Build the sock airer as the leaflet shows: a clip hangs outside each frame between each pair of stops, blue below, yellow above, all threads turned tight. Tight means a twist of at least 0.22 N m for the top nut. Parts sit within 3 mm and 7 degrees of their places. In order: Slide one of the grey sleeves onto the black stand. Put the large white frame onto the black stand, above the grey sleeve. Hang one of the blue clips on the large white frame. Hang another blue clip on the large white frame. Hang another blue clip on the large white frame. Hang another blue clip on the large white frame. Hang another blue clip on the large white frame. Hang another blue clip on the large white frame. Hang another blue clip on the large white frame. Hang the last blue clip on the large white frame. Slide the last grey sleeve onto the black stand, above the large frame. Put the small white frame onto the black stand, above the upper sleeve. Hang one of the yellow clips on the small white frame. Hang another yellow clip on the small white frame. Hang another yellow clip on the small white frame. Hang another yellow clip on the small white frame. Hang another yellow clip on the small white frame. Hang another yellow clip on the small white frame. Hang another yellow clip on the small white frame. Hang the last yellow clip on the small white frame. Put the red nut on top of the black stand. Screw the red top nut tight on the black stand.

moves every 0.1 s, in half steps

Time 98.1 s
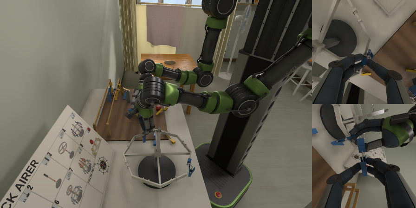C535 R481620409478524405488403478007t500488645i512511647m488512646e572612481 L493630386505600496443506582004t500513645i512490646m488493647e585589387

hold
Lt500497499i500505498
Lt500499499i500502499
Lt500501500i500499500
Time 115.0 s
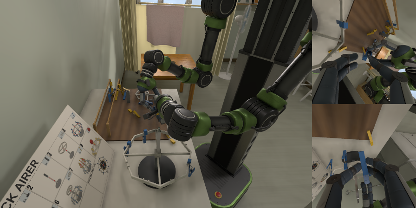C535 R502620412533580450592485536005t500488645i512511647m488510646e570612479 L507609392485570570460431561027t500523645i512478647m488478646e601598377

hold
hold
hold
hold
hold
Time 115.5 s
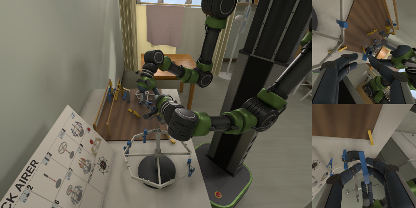C535 R502620412532580449592486536005t500488645i512511647m488510646e570612480 L507609392485570570460431561027t500523645i512478647m488478646e601598377

R503500501
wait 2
L505502506497502508500
L506504513491506515500
L507508521487508525500
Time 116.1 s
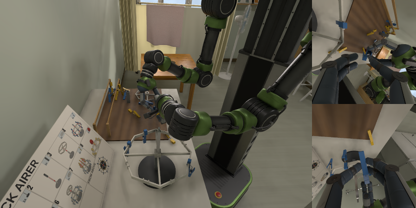C535 R502620412532580449592486536005t500488645i512511647m488510646e570612480 L507609393483570569462431561027t500523645i512478647m488478646e601599378

L505512526484510529500
L503516527486508524500
L500518524491506515500
L498514516
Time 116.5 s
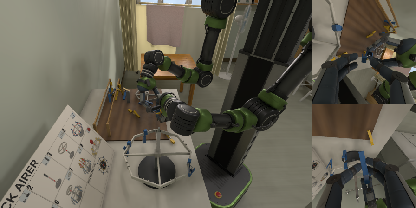C535 R502620412532580449592486536005t500488645i512511647m488510646e570612480 L508612397476573564477432569027t500523645i512478647m488478646e604601381

L498510510
hold
L502502504
hold
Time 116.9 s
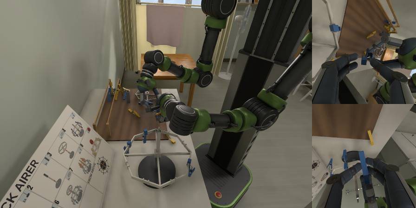C535 R502620412532580449592486536005t500488645i512511647m488510646e570612480 L507614398476573564478432570027t500523645i512478647m488478646e604601381

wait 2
Lt500497500i500504500m500503500
Li500505500m500504500
Lt500496500i500505500m500504500
Lt500496500i500505500m500504500
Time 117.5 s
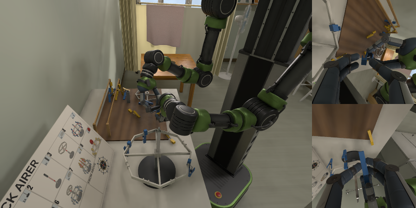C535 R502620412532580449592486536005t500488645i512511647m488510646e570612480 L507614399476573564477432570021t500520645i512482647m488482646e604601381

Li500505500m500504500
Lt500496500i500505500m500504500
Li500505500m500504500
Lt500496500i500505500m500504500
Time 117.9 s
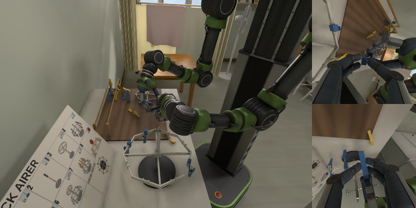C535 R502620412532580449592486536005t500488645i512511647m488510646e570612480 L507614399476573564477432570011t500516645i512488647m488486646e604601381

Ri500490496m500496499 Lt500496501i500505500m500504500
Lt500501500i500500499m500504500
Lt500502500i500500499m500505500
Lt500497499i500504499m500501500
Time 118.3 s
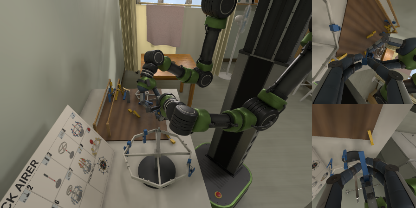C535 R502620412532580449592486536005t500488645i512511647m488510646e570612480 L507614399476573564477432570009t500516646i512489647m488490647e604601381

Lt500492498i500506499m500502499
Lt500491497i500507498m500502498
Lt500493498m500503498
Lm500504498
hold
Li500507497
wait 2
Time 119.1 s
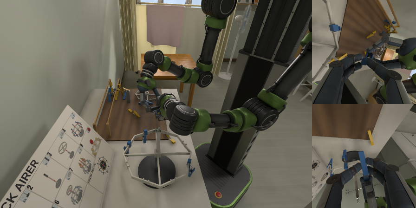C535 R502620412532580449592486536005t500488645i512511647m488510646e570612480 L507614399476573564477432570006t500513645i512489647m488489646e604601381

Rt500504499i500495498m500498499 Li500508497
Rt500501500i500499500m500499500 Lt500493497m500505498
Rt500498500i500502500m500502500
Rt500497500i500503500m500503500
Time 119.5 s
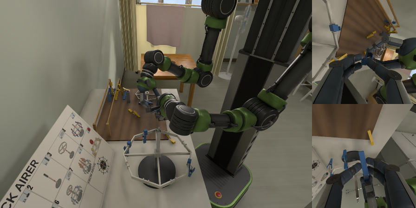C535 R502620412532580449592486536008t500486645i512513647m488511647e570612480 L507614399476573564477432570006t500513645i512490647m488490646e604601381

Rt500496500i500504500m500504500
Rt500492500i500509500m500509500
Ri500507499
Rm500506500
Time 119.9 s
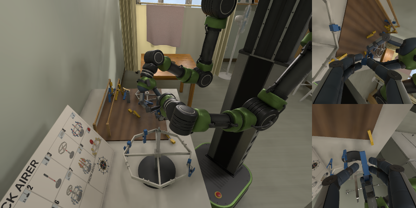C535 R502620412532580449592486536023t500479645i512520647m488519647e570612480 L507614399476573564477432570006t500513645i512490647m488490646e604601381

hold
Ri500501500
R501494502
R497486508
R492476517502502499500
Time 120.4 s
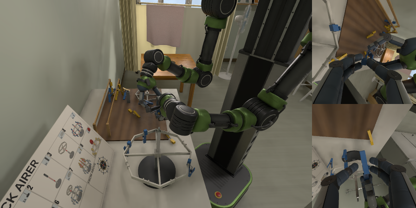C535 R501619412532580449592486536026t500478645i512521646m488521647e570612479 L507614399476573564477432570006t500513645i512490647m488490646e604601381

R486464528502504499500
R485468540506512493500 L497492493495500504500
R490482551511524486500 L487482480488500512500i500509496
R494504560519540478500 L473466459476500524500
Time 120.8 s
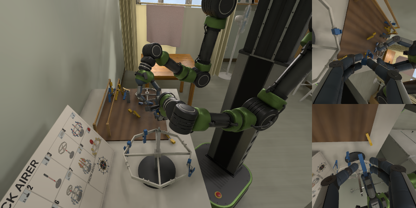C535 R499615420531580449594480526026t500478645i512521646m488521647e567612479 L505612397473575561480434572006t500513645i512490647m488490646e603601381

R498522564524552476500 L460454439464500538500
R500532568528558474500 L451446425453502547500
R502536567530562478500 L451446419446504551500
R503536569529564481500 L454450422442508552500
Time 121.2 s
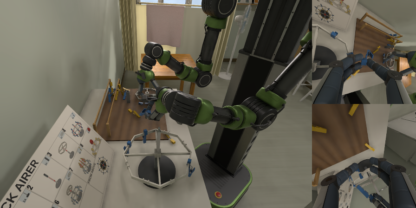C535 R498620431526584452593464488026t500478645i512521646m488521647e569612480 L496604383452578540497453588006t500513645i512490647m488490646e599598378

R503538569529566487500 L457456425442510550500
R503538569531566491500 L461460428441514549500
R504538568531566495500 L463464431440516547500i500509496
R504538568530566499500 L465466432439520545500t500493497
